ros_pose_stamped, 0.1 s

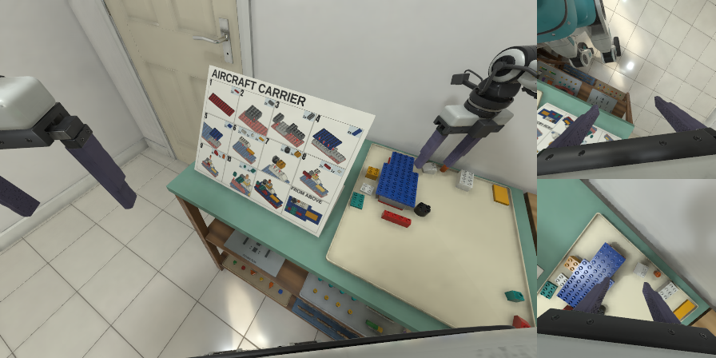R 517 -505 72, 0 0 -100, -3 -100 0, 76. L 340 250 244, 0 0 -100, 0 100 0, 128. Base. Camera 147 -7 498, 64 -6 -77, -9 -100 0
right_pose: {position: {x: 0.5175, y: -0.5049, z: 0.0717}, orientation: {x: -1.000, y: 0.016, z: -0.001, w: 0.001}}
right_gripper: {position: 0.0758}
left_pose: {position: {x: 0.3398, y: 0.2504, z: 0.2436}, orientation: {x: -0.001, y: 1.000, z: -0.001, w: 0.000}}
left_gripper: {position: 0.1280}
base: {forward: 0.0000, left: 0.0000, turn_left: 0.000}

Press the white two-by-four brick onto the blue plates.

right_pose: {position: {x: 0.5080, y: -0.5345, z: 0.0697}, orientation: {x: -0.993, y: -0.114, z: 0.001, w: 0.000}}
left_pose: {position: {x: 0.3397, y: 0.2503, z: 0.2436}, orientation: {x: -0.001, y: 1.000, z: 0.000, w: 0.000}}
